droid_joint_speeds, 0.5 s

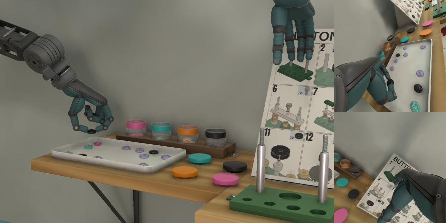R joints 13 132 -52 144 22 -17 94, 330 -415 250, 0 0 -100, 100 0 0, 96, tips 15 -12 123, 21 106 124, 4 106 125, -13 107 122. L joints 50 48 -101 123 12 -48 57, 334 60 48, 0 0 -100, -72 69 0, 7, tips 18 -30 107, 18 -62 108, 7 -44 65, -10 -42 58. Torso joints 517. Camera -616 -686 312, 86 48 -17, 49 -87 0

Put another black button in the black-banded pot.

[0.00, -0.01, -0.01, 0.00, -0.01, -0.01, 0.00, 0.00, 0.000, 0.000, 0.000, 0.000, 0.000, 0.000, 0.000, 0.000, 0.000, 0.000, 0.000, 0.000, 0.09, -0.62, 0.12, -0.38, 0.19, -0.24, 0.00, 1.00, 0.000, 0.000, 0.000, 0.000, 0.000, 0.000, 0.000, 0.000, 0.000, 0.000, 0.000, 0.000, 0.002]
